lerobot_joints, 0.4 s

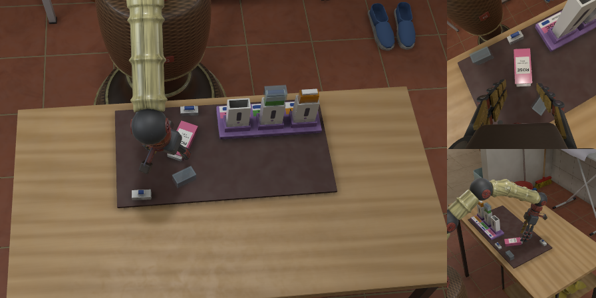R joints 9 39 11 73 9 76 -159, 652 -55 895, -30 19 -93, 54 84 0, 73. Torso joints 134. Camera 1551 -171 2442, -49 14 -86, 21 98 4
{"j1.pos": 8.8, "j2.pos": 38.8, "j3.pos": 11.0, "j4.pos": 73.5, "j5.pos": 8.6, "j6.pos": 75.7, "j7.pos": -159.4, "grip.pos": 55, "t1.pos": 134.0}

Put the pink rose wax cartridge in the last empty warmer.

{"j1.pos": 8.8, "j2.pos": 38.8, "j3.pos": 11.2, "j4.pos": 73.6, "j5.pos": 8.6, "j6.pos": 75.2, "j7.pos": -159.4, "grip.pos": 55, "t1.pos": 134.0}
